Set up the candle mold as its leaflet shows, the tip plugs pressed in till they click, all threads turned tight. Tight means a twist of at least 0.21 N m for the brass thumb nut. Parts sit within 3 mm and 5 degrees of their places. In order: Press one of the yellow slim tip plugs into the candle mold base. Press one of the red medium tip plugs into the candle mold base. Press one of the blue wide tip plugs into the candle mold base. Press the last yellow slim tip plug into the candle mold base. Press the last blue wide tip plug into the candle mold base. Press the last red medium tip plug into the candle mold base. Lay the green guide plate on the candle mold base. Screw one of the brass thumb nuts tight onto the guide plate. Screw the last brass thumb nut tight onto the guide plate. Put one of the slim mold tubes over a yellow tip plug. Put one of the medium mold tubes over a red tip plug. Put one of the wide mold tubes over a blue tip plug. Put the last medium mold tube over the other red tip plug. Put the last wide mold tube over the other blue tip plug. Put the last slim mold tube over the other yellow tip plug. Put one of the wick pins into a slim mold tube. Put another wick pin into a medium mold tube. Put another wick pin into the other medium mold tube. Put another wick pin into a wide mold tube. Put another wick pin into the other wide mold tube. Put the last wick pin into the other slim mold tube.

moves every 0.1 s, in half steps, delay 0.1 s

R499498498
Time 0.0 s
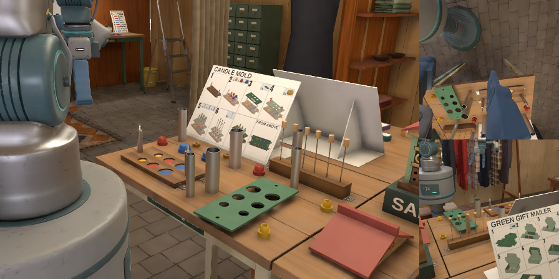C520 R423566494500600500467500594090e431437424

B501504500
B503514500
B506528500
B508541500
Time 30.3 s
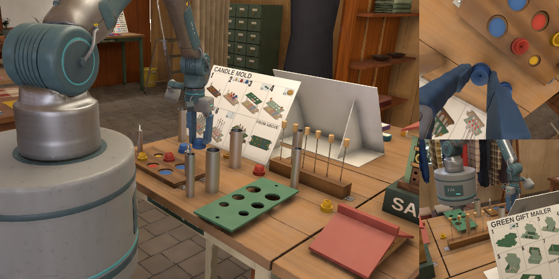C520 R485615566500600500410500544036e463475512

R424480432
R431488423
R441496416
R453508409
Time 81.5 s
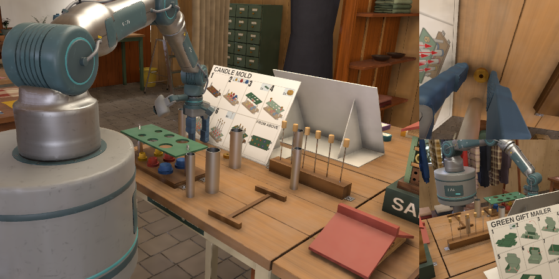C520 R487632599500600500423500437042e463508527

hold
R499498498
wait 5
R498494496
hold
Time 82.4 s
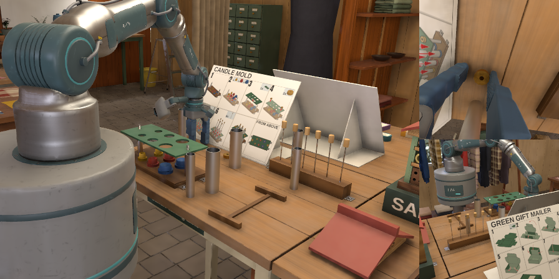C520 R488633599500600500423500437042e463509528

hold
hold
R499498498500500500460
R498498496500500500460
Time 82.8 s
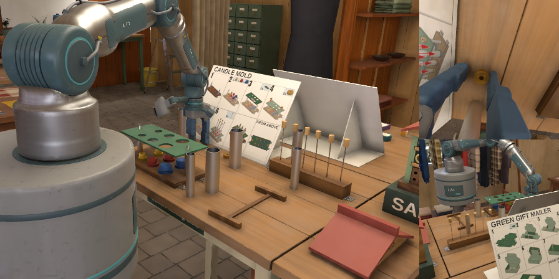C520 R488632599500600500423500437042e463509528

R498496496500500500460
hold
R499496498500500500472
hold
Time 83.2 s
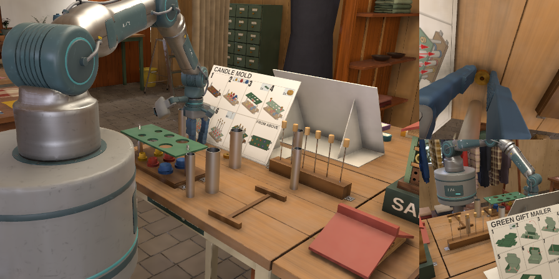C520 R488632599500600500423499437027e463509528

R499490498
R498476496
R496458495502498499500
R492440492502492499500
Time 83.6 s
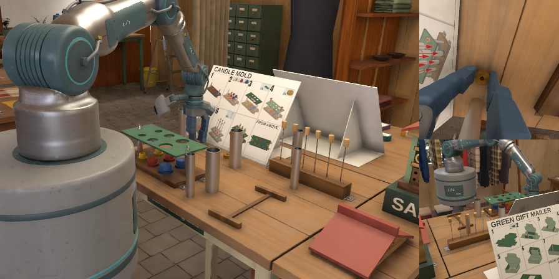C520 R487628599500600500423500436027e463505527

R481426486500478500500
R468420476498460501500
R459426469497448499500
R456438466497444499500
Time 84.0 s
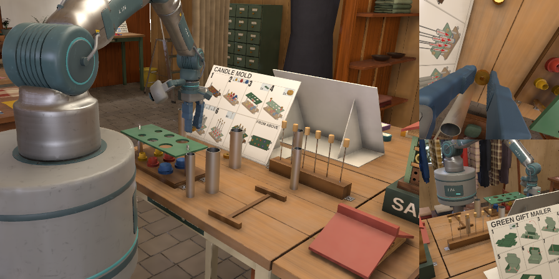C520 R482613594500600501442501418027e458489522

R456450466498442501500
R456458466498440501500
R454464467498440501500
R453468465498440501500
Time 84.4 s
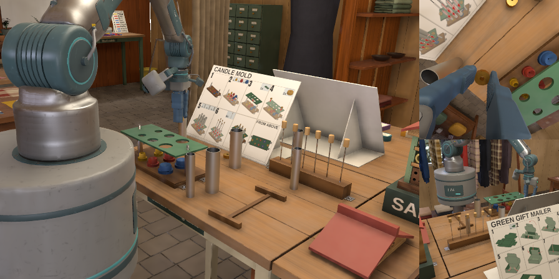C520 R472604588500600500484500401027e453477517

R455470465498440501500
R456472466500440500500
R456474466501440502500
R453476465499442503500
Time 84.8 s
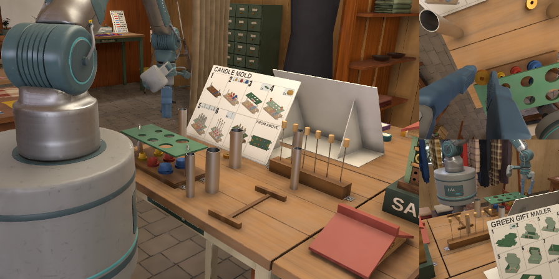C520 R463599581500600500529500404027e448469512

R453478465498442501500
R456480466500440500500
R456484466500440500500
R456488466500442500500
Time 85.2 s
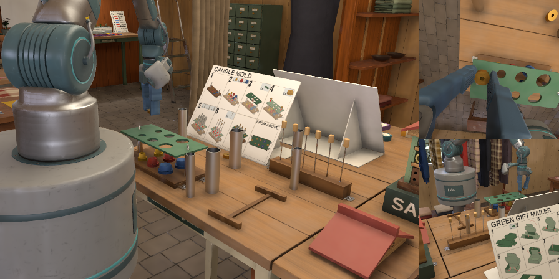C520 R453595574500600500568500426027e442462508

R459496469500448500500
R467504473500456500500
R476512480498468501500
R485516489498482501500
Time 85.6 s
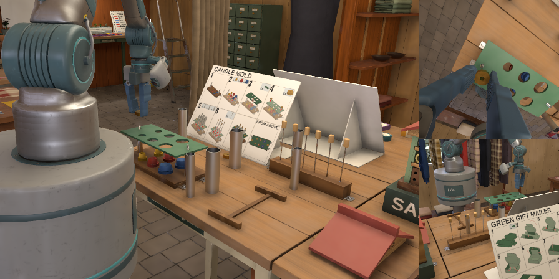C520 R446596569500600500588500453027e439460506

R492514492500492500500
R496506495
R498498496
hold
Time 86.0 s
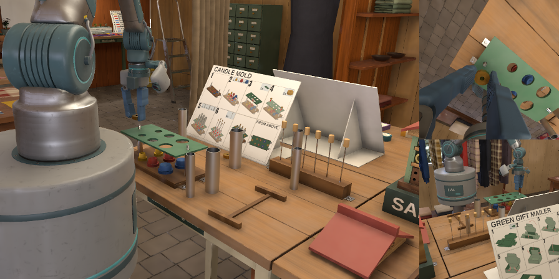C520 R445598568500600500590500456027e438461507

hold
R503506507
R506514515
R506516515
R505514511
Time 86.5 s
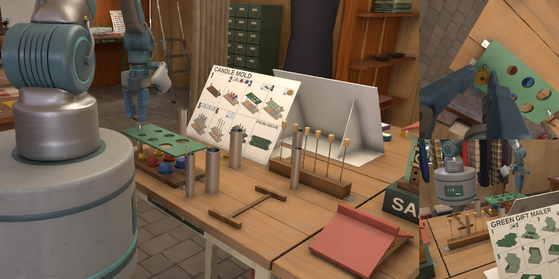C520 R446601570500600499590500456027e439464510

R502508504
R500504500
R499502498
R498504496
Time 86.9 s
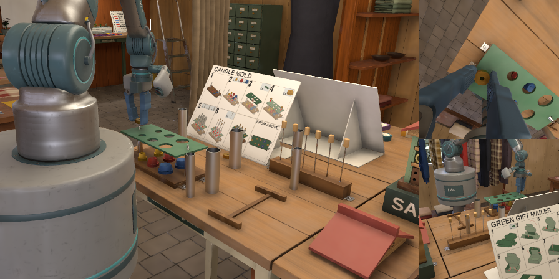C520 R447603572500600500590500456027e439465511

R498506496
R499506498
R499504498
hold
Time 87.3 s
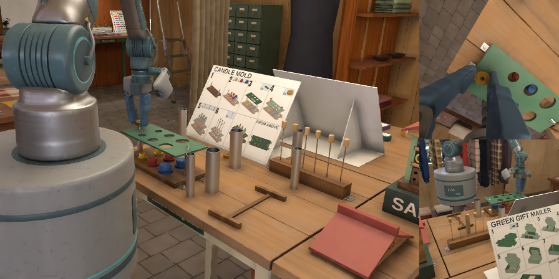C520 R447605572500600500590500456027e439466512

hold
hold
R499500498
R498502496500506500500
R497502493500544500500
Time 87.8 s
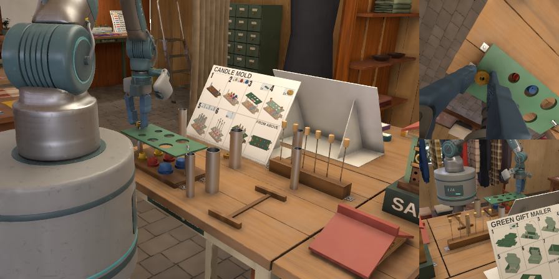C520 R447606572500600500587500451027e439467512

R493500488500586500500
R492498486502606499500
R488498488500608500500
R487498490500608500500
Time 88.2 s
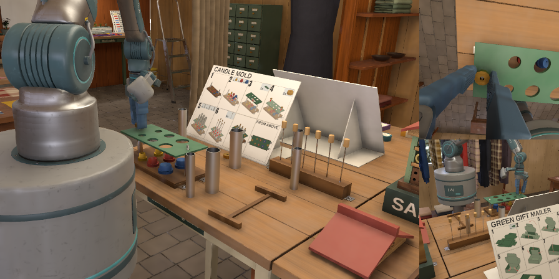C520 R445606570501600500537500407027e438466512

R487498490501608502500
R486498493501608502500
R485498495501608502500
R487498499500608500500
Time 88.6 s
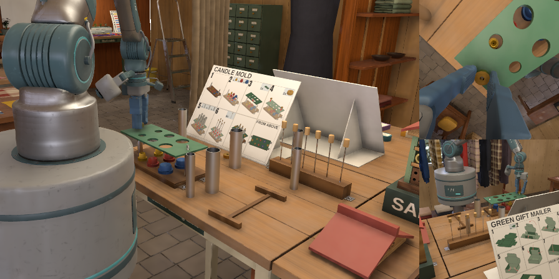C520 R442606570500600500458500409027e437466512

R487498501500608500500
R488498503502610499500
R491498504502610499500
R493498505502608499500
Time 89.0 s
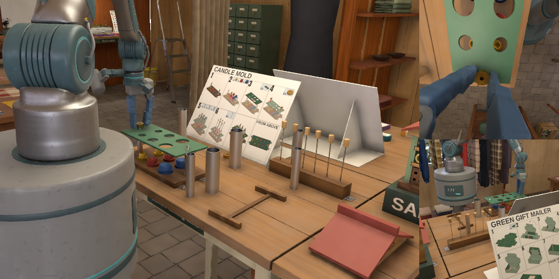C520 R440606572500600500402500479027e436467513

R494498507502608499500
R499498507502610499500
R500498506501610497500
R502498506499608498500
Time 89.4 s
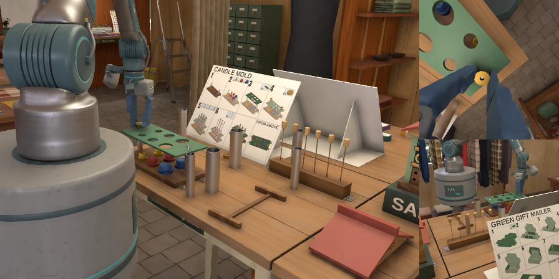C520 R440606574499600500413500548027e436468514

R504498505499608498500
R506498504499608498500
R508498503499610498500
R511498500499610498500
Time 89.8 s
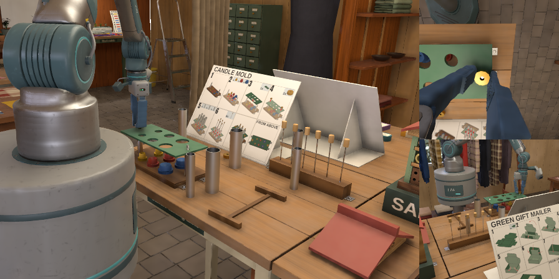C520 R442606576499600500475499597027e437469514

R510498498499608498500
R511498495499608498500
R510498494497608499500
R509498490497610499500
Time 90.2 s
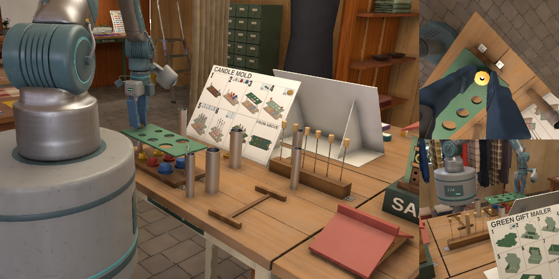C520 R445606576499600501562499579027e439469514

R508498488497610499500
R507498486497608499500
R505498485497600499500
R502498488497564499500
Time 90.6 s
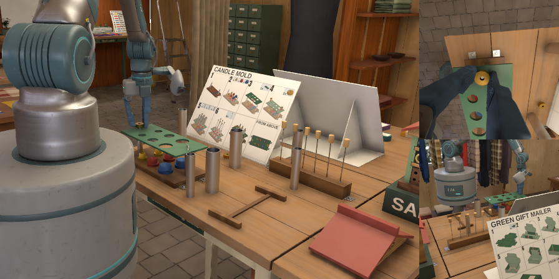C520 R447606574500600501598500521027e439468513

R500498494496522500500
hold
hold
R498498496501500502513
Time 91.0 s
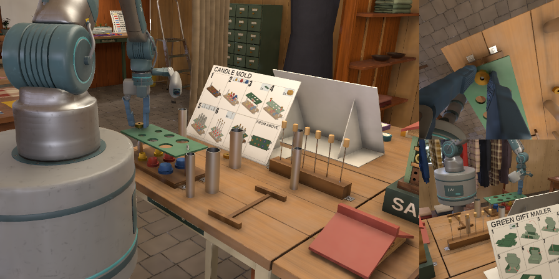C520 R447606574501600500599499511027e439468514

hold
hold
hold
R499496498500492500500
